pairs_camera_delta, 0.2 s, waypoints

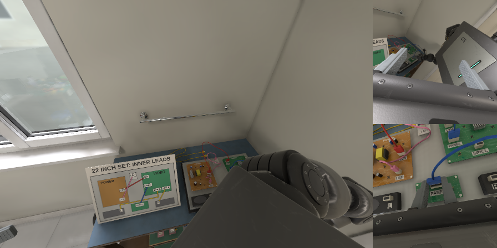R 255 361 686, -13 7 99, 98 -11 14, 27. L -275 196 156, 86 -26 44, 49 18 -85, 110. Base. Head -46 38. Camera 785, 0 -79 -61

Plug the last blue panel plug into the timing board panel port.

R: position x=+0 y=+6 z=+4 rotation rx=+0.0 ry=+0.1 rz=+0.0 grip=-27 | L: position x=+0 y=+0 z=+0 | base forward=+0 left=+0 turn_left=+0.0
